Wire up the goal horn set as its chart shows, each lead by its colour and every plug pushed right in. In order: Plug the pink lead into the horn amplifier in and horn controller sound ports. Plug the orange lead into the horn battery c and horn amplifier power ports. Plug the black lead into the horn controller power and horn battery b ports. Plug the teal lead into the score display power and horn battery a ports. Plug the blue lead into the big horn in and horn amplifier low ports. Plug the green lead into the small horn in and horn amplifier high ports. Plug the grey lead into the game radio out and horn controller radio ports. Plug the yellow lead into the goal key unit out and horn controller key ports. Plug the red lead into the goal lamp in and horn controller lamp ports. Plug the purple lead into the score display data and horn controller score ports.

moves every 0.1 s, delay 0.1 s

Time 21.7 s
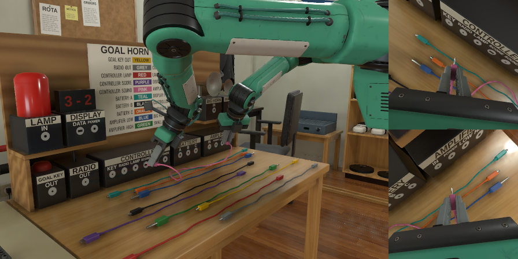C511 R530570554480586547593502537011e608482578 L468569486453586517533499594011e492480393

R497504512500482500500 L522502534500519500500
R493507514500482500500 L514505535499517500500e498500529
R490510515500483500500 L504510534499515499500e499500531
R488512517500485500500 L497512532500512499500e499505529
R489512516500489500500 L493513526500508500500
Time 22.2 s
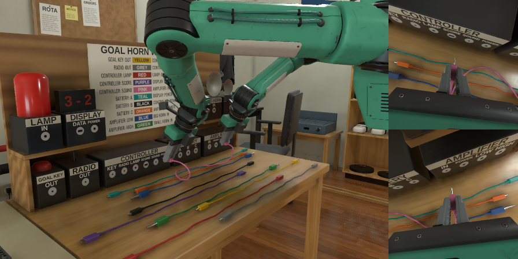C511 R528573560467586539576500565011e615482583 L477572503461587530561500579011e491480405

R490508513500492500500 L493510520501505500500
R496506506 L497508509
R499500502 L499500503
L501498500
hold
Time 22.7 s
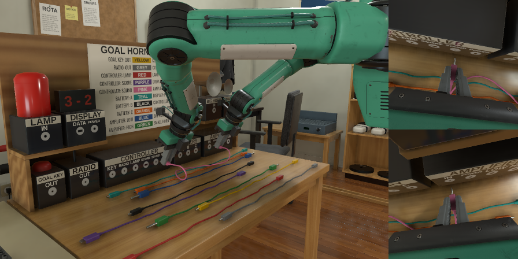C511 R523577566463586534568500574011e616483584 L474576512464587534568499574011e491483412

R501500500 L500499500
R497502502 L497500502
R494503504 L494500504
R494503505 L494501505
R496502505 L495501504
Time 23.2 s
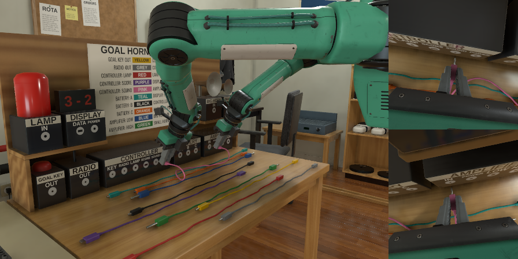C511 R522578567463586534568500573011e615484583 L473577513464587534568499574011e491483413

R498501504 L497502503
R498500503 L498501503500500501500
R498500503 L498500503
R498499502 L498499502
R498499502 L498499502
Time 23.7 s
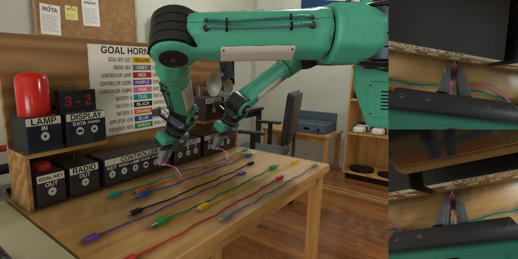C511 R520579569463586534568500573011e614485583 L470578515463587534567500574011e491484415

R498499503 L498499503
hold
hold
hold
R497499505 L496499504
R493499507 L493498507
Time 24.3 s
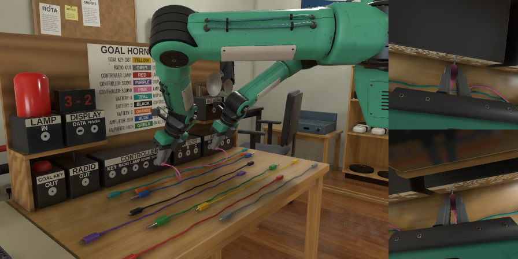C511 R519579569463586534568500573011e614486582 L470578515464587534568500574011e491484416

R491500509 L492498508
R491500510 L491498509
R491500509 L491499509
hold
R497500504 L497498503
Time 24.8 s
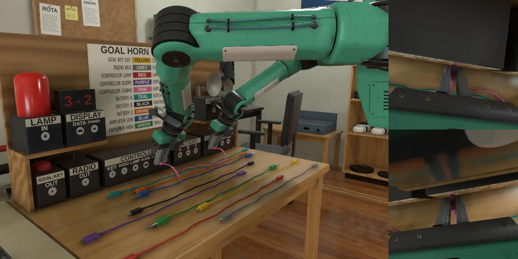C511 R517579571464587534568500573011e612486582 L468578517464588533568500574011e492484418

R500500501 L500498501
R501500500 L502498500501500501500
R502499499 L502498499
L502498499
R502499500
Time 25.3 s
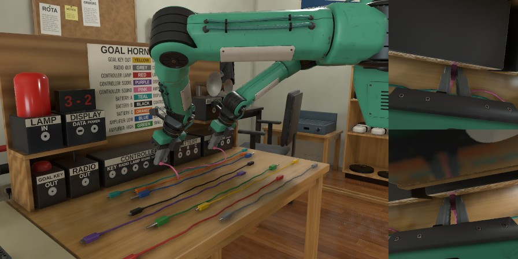C511 R517579571463586534568500573011e613486582 L468578517463587533567500574011e491484417

hold
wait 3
R503499499
hold
hold
R503499499500500499512 L502498499500500500512
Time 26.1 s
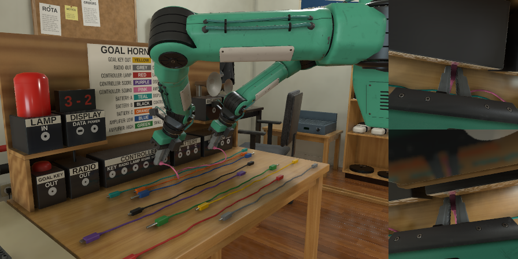C511 R517579571462586534568500574011e613486582 L468578517464587534568500574011e491484417

hold
R502498499500500500500
hold
R504495497 L504496497
R510488492 L510489491
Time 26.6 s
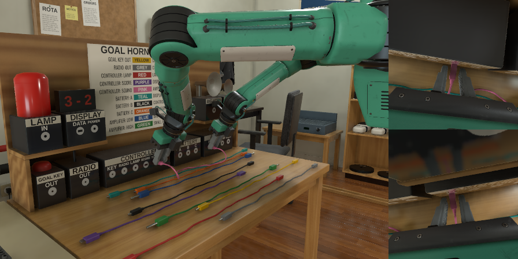C511 R518579570463586534568500574023e613486582 L469577516464587534568500574023e491484416

R517481487500502500500 L516482484500497500500
R524478483500506500500 L520479477500494501500e500486484
R527482482500510500500 L520482474500490501500e500489484
R527488485500514500500 L518488473500486500500
R523492489500517500500 L513493476500482500500
